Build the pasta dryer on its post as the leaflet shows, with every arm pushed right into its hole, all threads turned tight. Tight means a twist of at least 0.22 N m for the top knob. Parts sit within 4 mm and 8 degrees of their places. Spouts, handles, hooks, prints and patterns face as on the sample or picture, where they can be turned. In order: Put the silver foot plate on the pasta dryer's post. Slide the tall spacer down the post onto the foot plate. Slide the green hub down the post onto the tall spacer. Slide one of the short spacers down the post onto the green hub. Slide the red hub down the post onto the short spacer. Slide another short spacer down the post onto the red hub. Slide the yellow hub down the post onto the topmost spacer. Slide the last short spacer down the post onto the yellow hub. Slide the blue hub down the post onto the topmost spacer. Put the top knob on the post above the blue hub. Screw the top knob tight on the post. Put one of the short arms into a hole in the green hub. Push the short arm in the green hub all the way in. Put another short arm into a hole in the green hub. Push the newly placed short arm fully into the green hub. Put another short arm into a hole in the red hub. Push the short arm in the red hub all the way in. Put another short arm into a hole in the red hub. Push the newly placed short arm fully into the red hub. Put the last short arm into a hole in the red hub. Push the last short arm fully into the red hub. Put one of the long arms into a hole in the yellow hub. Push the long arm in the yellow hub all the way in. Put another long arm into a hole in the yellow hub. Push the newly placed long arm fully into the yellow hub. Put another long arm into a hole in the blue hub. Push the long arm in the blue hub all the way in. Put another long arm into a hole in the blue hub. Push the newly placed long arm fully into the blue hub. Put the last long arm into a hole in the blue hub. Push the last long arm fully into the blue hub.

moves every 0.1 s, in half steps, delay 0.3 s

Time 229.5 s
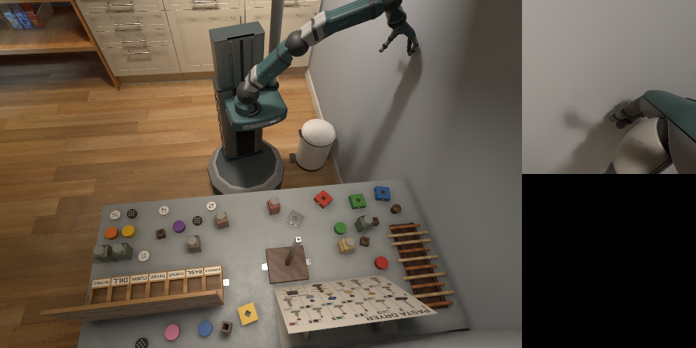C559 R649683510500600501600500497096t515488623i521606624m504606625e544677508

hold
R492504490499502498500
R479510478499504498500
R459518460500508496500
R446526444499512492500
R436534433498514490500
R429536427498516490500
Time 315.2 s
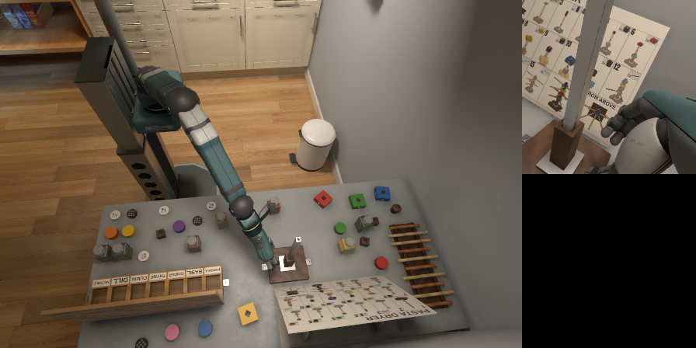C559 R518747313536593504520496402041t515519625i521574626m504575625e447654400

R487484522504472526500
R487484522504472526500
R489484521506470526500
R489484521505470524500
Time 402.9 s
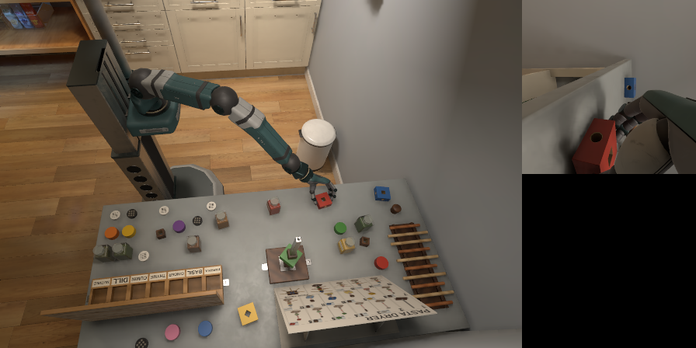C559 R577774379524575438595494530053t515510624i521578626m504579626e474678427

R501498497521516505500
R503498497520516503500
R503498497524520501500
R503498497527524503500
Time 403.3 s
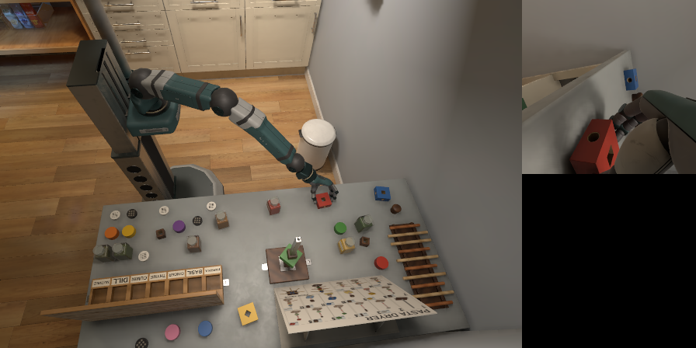C559 R577773379515584447598494520053t515510624i521578626m504579626e474679426

R503496497529526502500
R503498497528526500500
R502498495527528498500
R502500495527528498500
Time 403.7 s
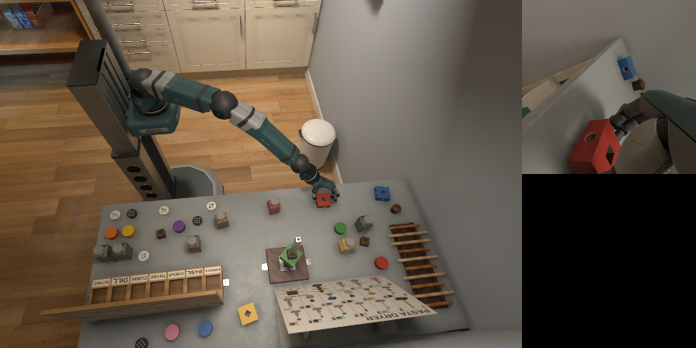C559 R577773379507592461600494504053t515510624i521578626m504579626e474681425

R500500496526530496500
R500498496524530495500
R500498494523530493500
R498500494522530491500
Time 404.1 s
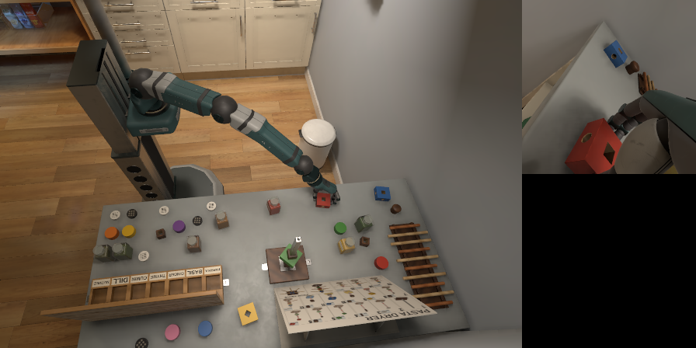C559 R577773379502598479598495483053t515510624i521578626m504579626e474686424

R498500494522530490500
R499500496522530490500
R499500496522530490500
R499502496521530488500
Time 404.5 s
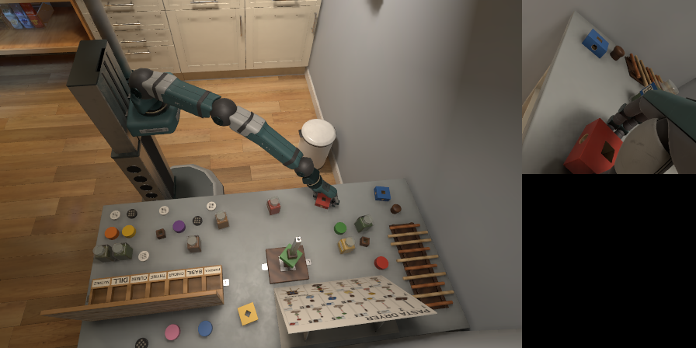C559 R577773378504600495592494461053t515510624i521578626m504579626e473688423

R497502497520530486500
R497500497520530484500
R497500497521530481500
R497500497518530480500
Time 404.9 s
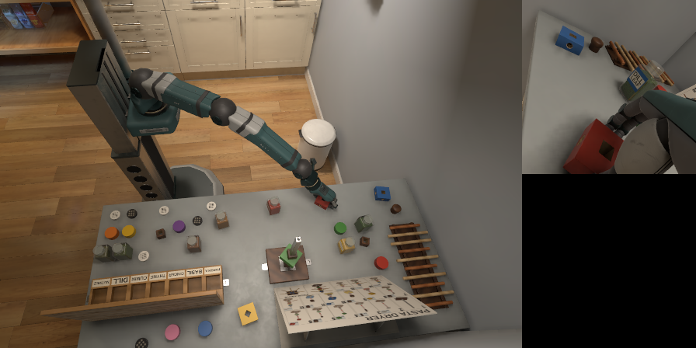C559 R577773378513599509581494441053t515510624i521578626m504579626e473686422

R494502496518528480500
R494502496517526478500
R493504498517524478500
R496502500516522479500
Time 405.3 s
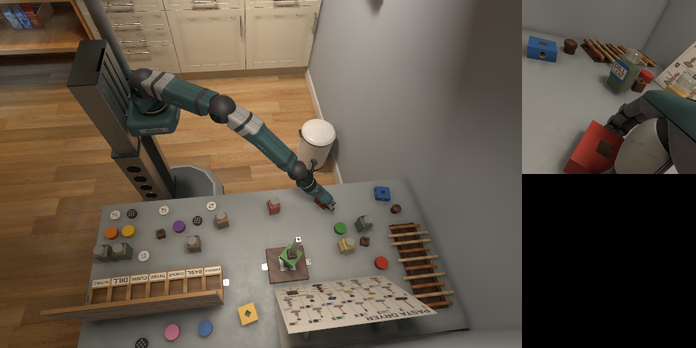C559 R577773378528594518566494425053t515510624i521578626m504579626e472683421

R497500499511516483500
R497502499506510487500
R497502499504506494500
hold
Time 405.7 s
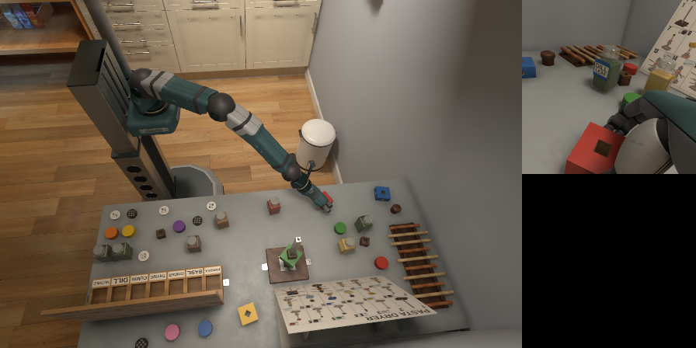C559 R577773378545586522552495414053t515510624i521578626m504579626e472680421

hold
hold
Rt501508499i500495499m500498499
R501496502t501513499i500492499m500496499
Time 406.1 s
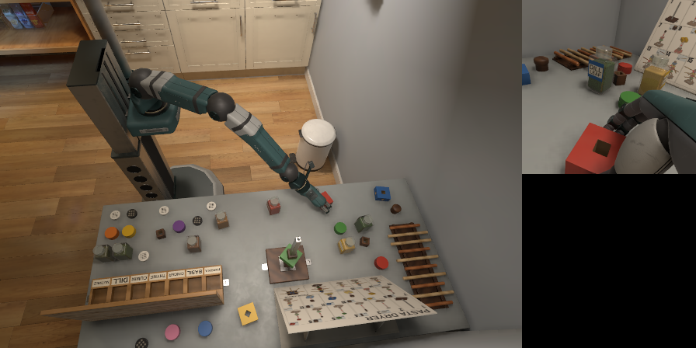C559 R576774377549584523548495413053t515510624i521578626m504579626e472679421

R501480502t501514499i500491499
R500460500t501515499i500490499m500494499
R496442495
R493432488500502500500
R484430474500504500500
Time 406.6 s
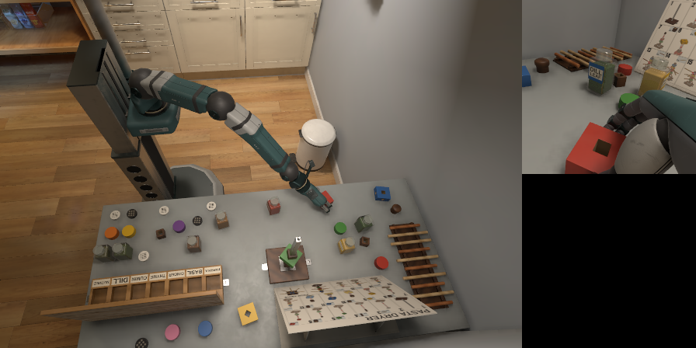C559 R577771377549584523548495413051t515512624i521578625m504578625e471678421

R477428462500506500500
R468422450500508500500
R464416441500510500500
R461414438500510500500
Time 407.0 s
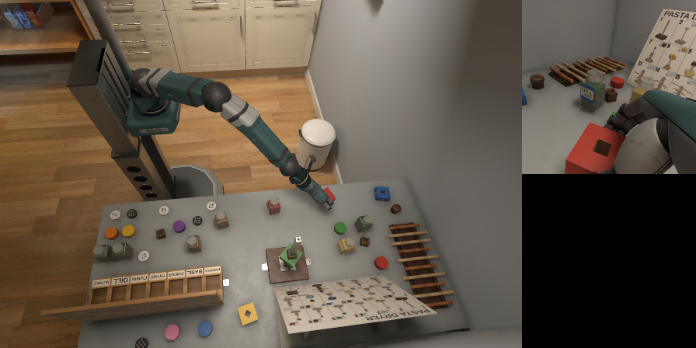C559 R574758374550584521546495412051t515512624i521578626m504578625e469668421

R460414436500512500500
R462414435500510500500
R462414435500510500500
R460414436500510500500
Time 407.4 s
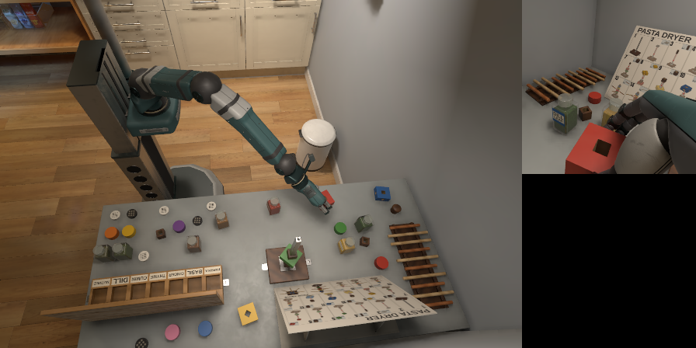C559 R567741362552584518540494409051t515512624i521578626m504578625e463656418

R461412438500510500500
R460412436501510502500
R460414436501510502500
R461414438500510500500
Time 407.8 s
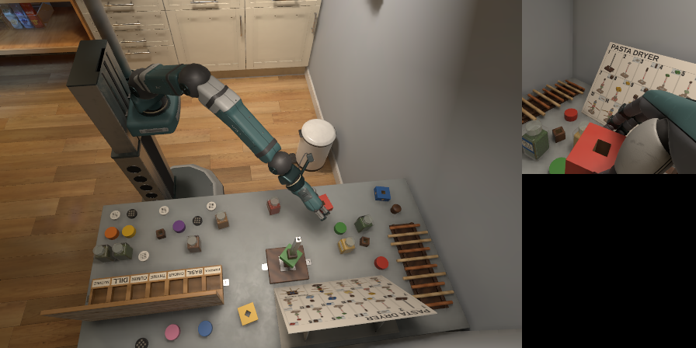C559 R560725350553584514534494406051t515512624i521578626m504578625e456647416

R462412435500512500500
R460414436500510500500
R460416434500510500500
R454420432500512500500
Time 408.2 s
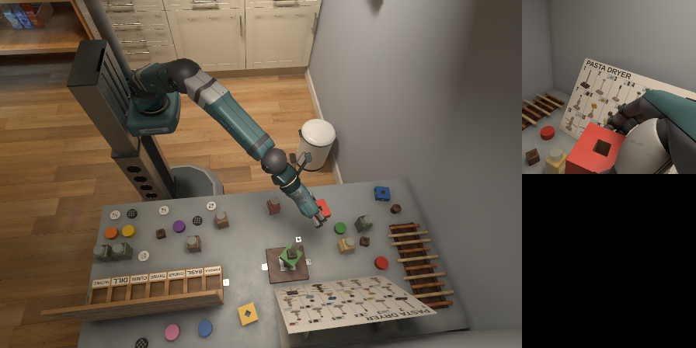C559 R551705336553584510526495404051t515512624i521578626m504578625e449641413

R451430429500512500500
R440452422500514500500
R434474418500514500500
R432498423500514500500
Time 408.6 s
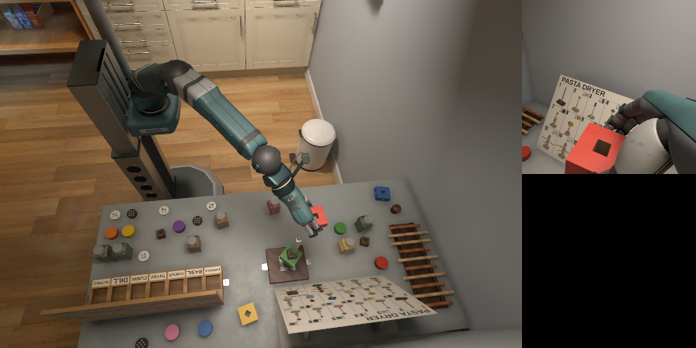C559 R543688322554584506518495402051t515512624i521578626m504578625e445640410

R436516433500512500500
R448520447500510500500
R462514463499508498500
R480506482
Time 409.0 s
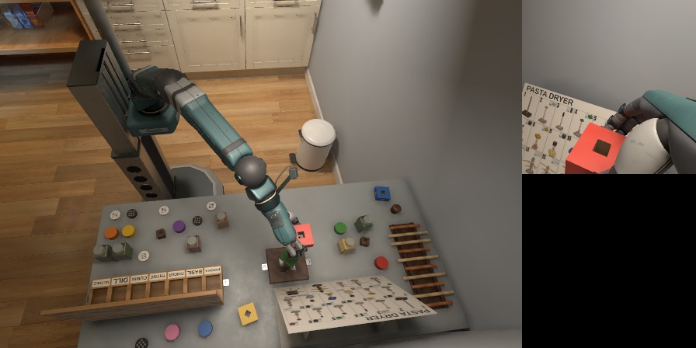C559 R530685306554584501508496400051t515512624i521578626m504578625e441642404

hold
R497500499
hold
hold
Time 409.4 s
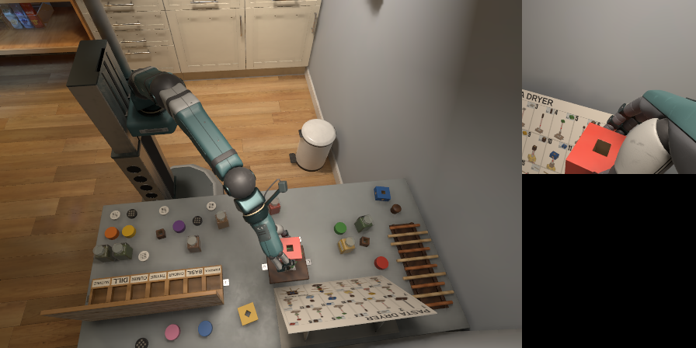C559 R524687300555584498503495400051t515512624i521578626m504578625e439644401

hold
R512500515501498502500
R523502527501494502500
R534502538501492502500
R536502544501492502500
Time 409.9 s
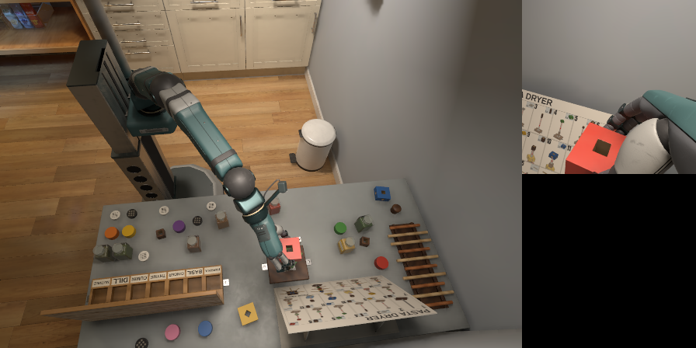C559 R524687300554584498503495400051t515512624i521578626m504578625e439644401

R532504539500494500500
R522510528502496499500
R512516515
R505522507
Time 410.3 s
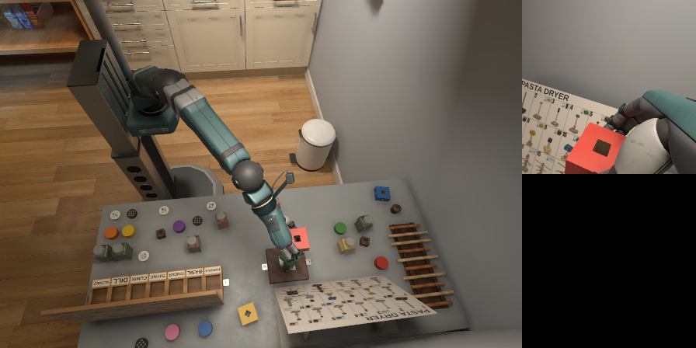C559 R530688308553585501509496400051t515512624i521578626m504578625e440642403

R503524501
R500522500
R500514500
hold
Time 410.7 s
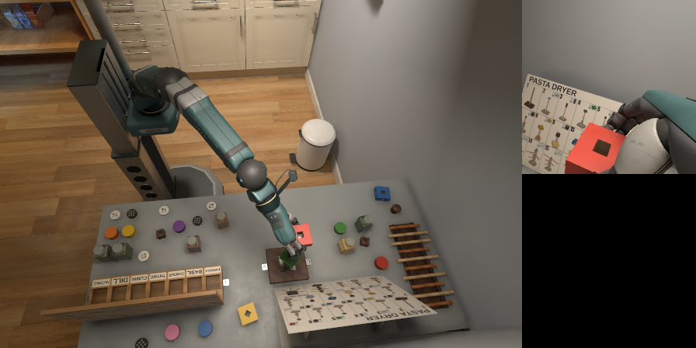C559 R532691310554584502510497401051t515512624i521578626m504578625e441642405

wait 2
R500500500
R500504500
R500508500
R500508500
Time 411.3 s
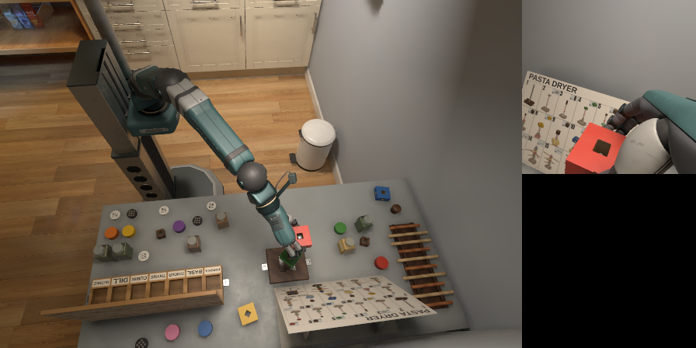C559 R532694310554584502510497401051t515512624i521578626m504578625e442642405

R500508500
R500508500
R501512502
R501510502
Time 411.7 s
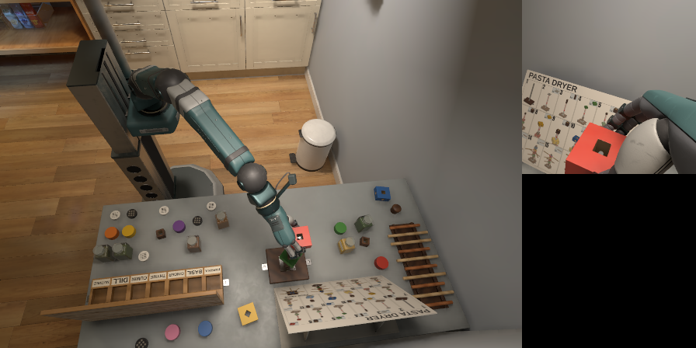C559 R533695310554584502510497401051t515512624i521578626m504578625e442643404

R501508502
hold
R502504499
hold
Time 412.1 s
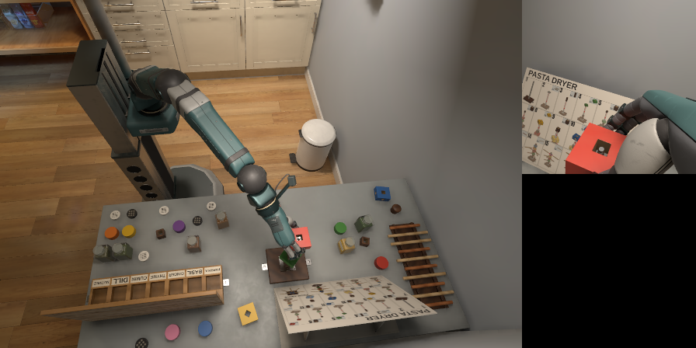C559 R532697310554584503510497401051t515512624i521578626m504578625e442643404

hold
R501520502
R501544502
R501570502
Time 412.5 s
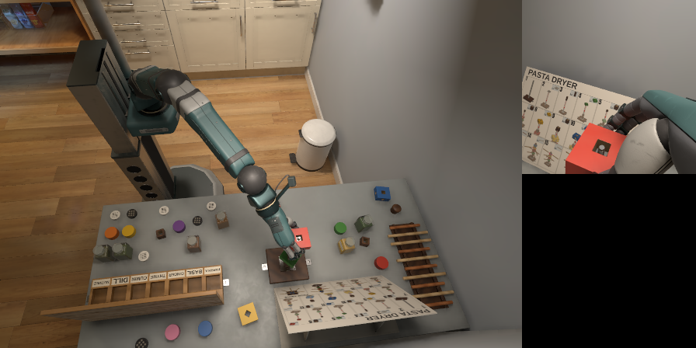C559 R533698310554584503510497401051t515512624i521577626m504578625e442643404

R500582500
R500590500
R500588500
R500574500
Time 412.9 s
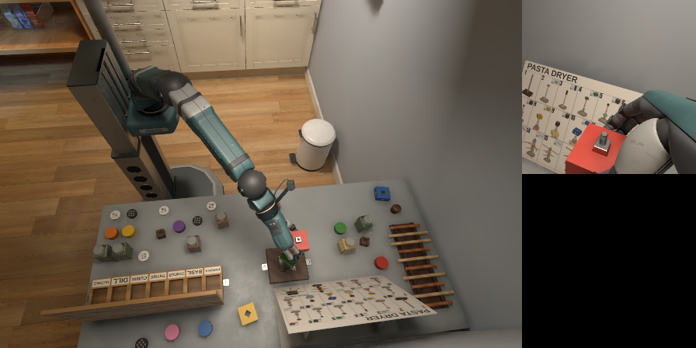C559 R532706310554584503510497401051t515512624i521578626m504578625e443645403

R500556500
R501538502
R500524500
R500518500
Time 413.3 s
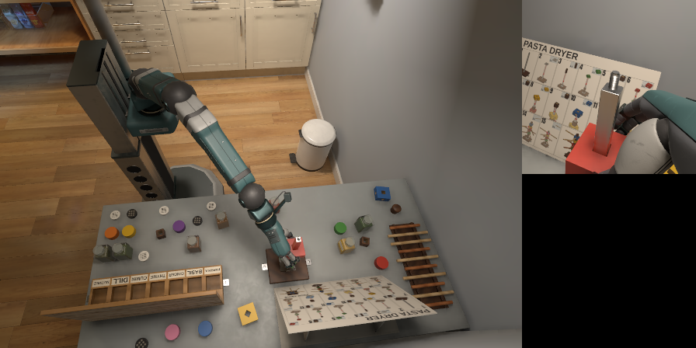C559 R532723310554584503510497401051t515512624i521578626m504578625e445651401

R500516500
R500510500
hold
hold
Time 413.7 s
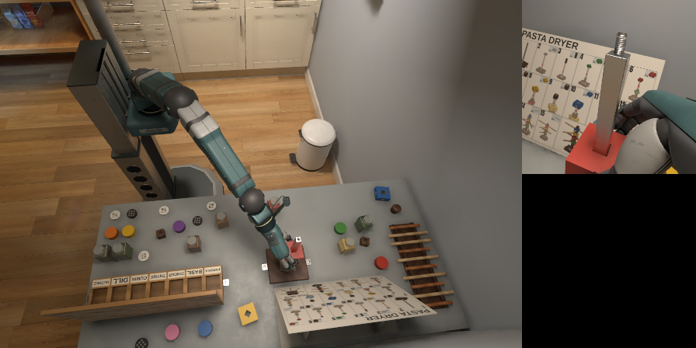C559 R532729310554584503510497401051t515512624i521578626m504578625e446654400

Rt500507500i499495500m500497500
R501502502t499500500i499500500m500499500
Rt500498500i500502500m500502500
Rt500496500i501504500m500504500
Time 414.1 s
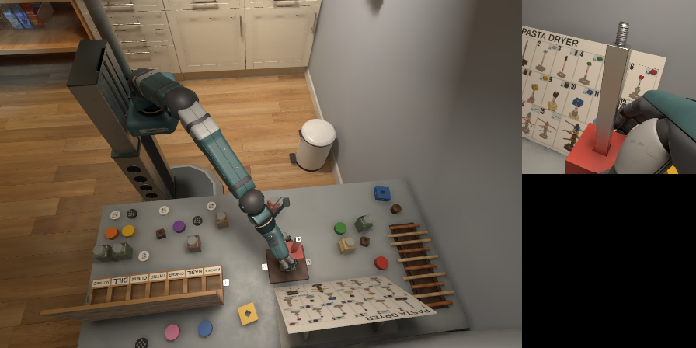C559 R532730310554584502510496401051t515512624i521578626m504578625e446654399

Rt500492500i501510500m500510500
hold
Rt500498500m500505500
Ri499501500
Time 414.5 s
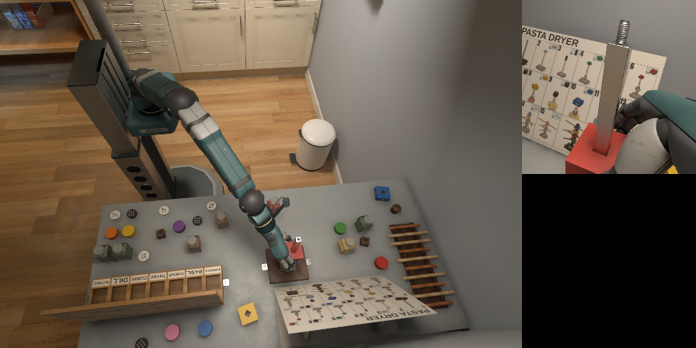C559 R532731310554584502510497401056t515509624i521580626m504580625e446654399

R496490500
R487474499
R471460498498502501500t500501500
R457458499500504500500
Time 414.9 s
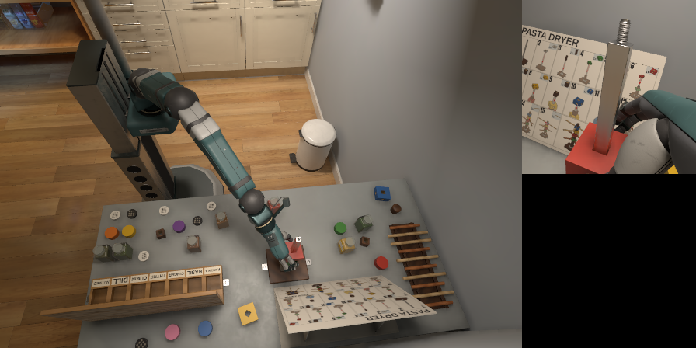C559 R532731311554584503510497401069t515504625i522588626m504588625e446654399

R449462500501506502500
R441470503499504503500
R432486507498502505500
R424504514497500510500
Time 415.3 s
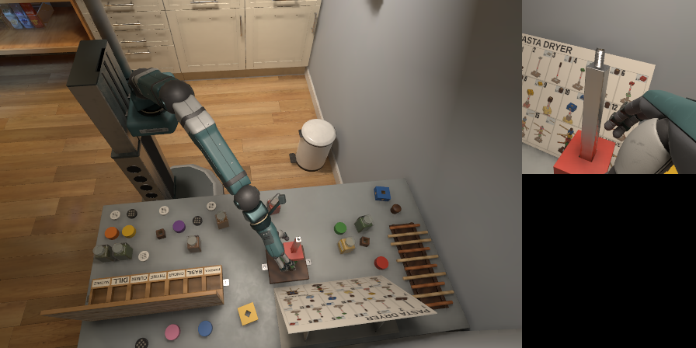C559 R527724310554584501508496400068t515505625i521588626m504588625e443648401

R416518522494496513500
R407526525493496516500
R401528527493496516500
R401528527495496515500
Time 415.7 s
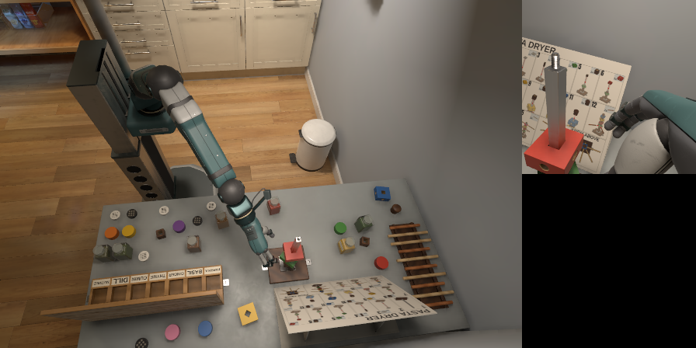C559 R514721312551586499507495400067t515505625i521588626m504588625e436638404

R401530527496496517500
R401530527496496517500
R399530528496498517500
R399528528496498517500
